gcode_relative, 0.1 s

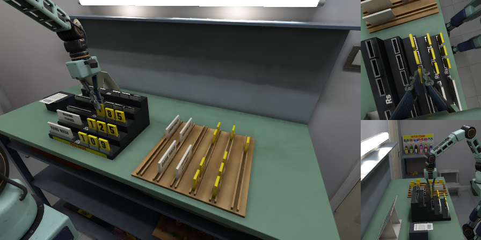R 488 181 155, -1 -17 -98, -100 1 1, 7. Base. Camera -7 -391 505, 78 32 -53, 39 -92 1

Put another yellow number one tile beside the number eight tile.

G91 G1 X0.0 Y0.1 Z-2.7 A0.0 B0.0 C0.0 S0.0
